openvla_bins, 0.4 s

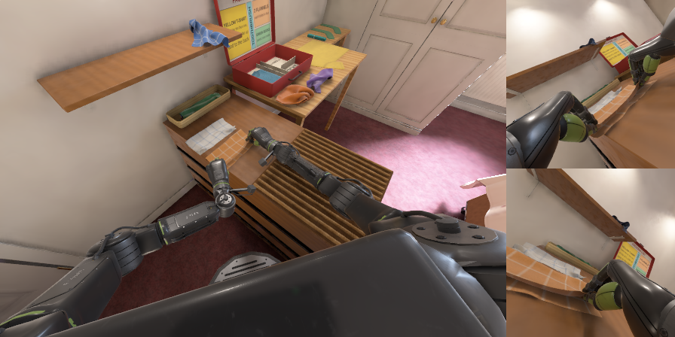R -22 -141 820, -52 -1 85, -41 -87 -26, 0, tips 13 41 125, 22 49 125, 4 49 126, -12 47 121, -27 49 110. L -135 -14 733, -16 -17 97, 25 95 20, 0, tips 13 -42 124, 19 -50 125, 5 -50 126, -13 -47 122, -27 -49 109. Base. Head -15 55. Camera 1307, 0 -57 -82

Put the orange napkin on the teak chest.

126 126 130 128 128 128 0 126 109 134 130 142 132 127 139 131 128 134 128 128 134 128 128 128 129 128 128 128 0 126 147 135 129 115 132 128 119 130 128 120 128 127 121 128 128 128 128 128 128
